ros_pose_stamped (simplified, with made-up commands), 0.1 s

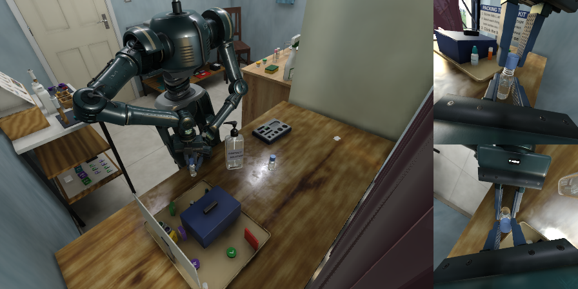R 307 -267 91, 0 0 -100, 70 72 0, 23. L 303 -263 42, 42 -90 -14, -91 -42 0, 26. Base. Camera 854 -678 744, -53 55 -65, 75 66 -5
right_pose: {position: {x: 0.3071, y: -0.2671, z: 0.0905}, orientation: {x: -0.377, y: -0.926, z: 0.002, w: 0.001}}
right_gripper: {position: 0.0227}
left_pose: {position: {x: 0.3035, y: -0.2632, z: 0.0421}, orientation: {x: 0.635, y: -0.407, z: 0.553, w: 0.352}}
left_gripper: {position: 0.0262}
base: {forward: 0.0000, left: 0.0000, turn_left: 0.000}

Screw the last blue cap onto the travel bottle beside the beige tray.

right_pose: {position: {x: 0.3044, y: -0.2681, z: 0.0876}, orientation: {x: -0.377, y: -0.926, z: 0.004, w: 0.002}}
right_gripper: {position: 0.0177}
left_pose: {position: {x: 0.3036, y: -0.2633, z: 0.0421}, orientation: {x: 0.636, y: -0.406, z: 0.554, w: 0.353}}
left_gripper: {position: 0.0207}
base: {forward: 0.0000, left: -0.0001, turn_left: 0.000}
